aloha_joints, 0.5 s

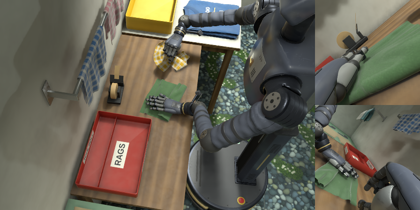R joints 0 46 -10 72 125 -72 -105, 427 -319 876, 19 53 -82, 28 77 57, 10, tips 15 29 124, 15 65 126, 7 43 75, -10 40 66, -21 39 60. L joints 31 2 -104 63 -39 -62 114, 441 -94 736, 44 -10 -89, -87 20 -45, 30, tips 56 -104 74, 27 -144 97, 4 -153 102, -17 -144 98, -40 -123 85. Torso joints 825. Base. Camera 427 765 2099, 3 -54 -84, -99 -10 3
[0.547, 0.027, -1.820, 1.091, -0.675, -1.091, 1.993, 0.31, 0.056, -0.104, 0.074, 0.027, -0.144, 0.097, 0.004, -0.153, 0.102, -0.017, -0.144, 0.098, -0.040, -0.123, 0.085, 0.005, 0.801, -0.175, 1.248, 2.180, -1.258, -1.836, 0.11, 0.015, 0.029, 0.124, 0.015, 0.065, 0.126, 0.007, 0.043, 0.075, -0.010, 0.040, 0.066, -0.021, 0.039, 0.060, 0.825, 0.000, 0.000, 0.000]

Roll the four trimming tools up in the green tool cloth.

[0.555, -0.006, -1.808, 1.020, -0.674, -1.049, 2.003, 0.32, 0.056, -0.103, 0.074, 0.027, -0.144, 0.097, 0.004, -0.153, 0.102, -0.017, -0.144, 0.098, -0.040, -0.123, 0.085, 0.007, 0.801, -0.176, 1.244, 2.180, -1.260, -1.837, 0.11, 0.015, 0.029, 0.124, 0.016, 0.065, 0.125, 0.007, 0.044, 0.075, -0.011, 0.040, 0.066, -0.021, 0.039, 0.060, 0.825, 0.000, 0.000, 0.000]
